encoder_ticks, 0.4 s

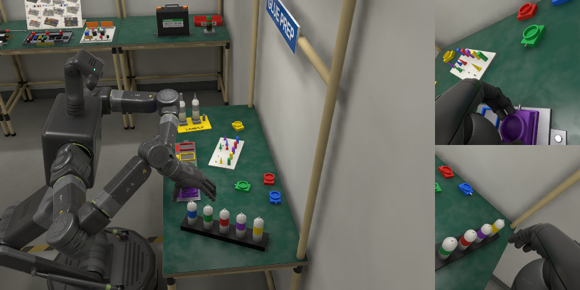R joints 129 81 -88 115 89 -83 30, 450 -369 1022, 0 0 -100, 100 9 0, 96, tips 15 -12 123, 21 106 124, 4 106 125, -13 107 122, -28 104 102. L joints 99 -5 -99 95 62 -108 133, 449 -75 797, 0 1 -100, -81 -58 -1, 34, tips 15 -21 124, 23 -70 125, 6 -70 125, -10 -43 56, -22 -42 51. Torso joints 178. Base. Camera 423 -1284 1898, 9 80 -60, 99 -11 0
3512,2966,1048,3355,3058,1099,2386,96,15,-12,123,21,106,124,4,106,125,-13,107,122,-28,104,102,3175,1992,919,3123,2753,824,3562,34,15,-21,124,23,-70,125,6,-70,125,-10,-43,56,-22,-42,51,178,0,0,2048

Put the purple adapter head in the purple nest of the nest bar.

3513,2966,1048,3354,3059,1097,2385,96,15,-12,123,21,106,124,4,106,125,-13,107,122,-28,104,102,3159,1989,914,3116,2737,821,3558,19,16,-38,120,22,-61,123,6,-61,122,-10,-43,56,-21,-42,51,177,0,0,2048
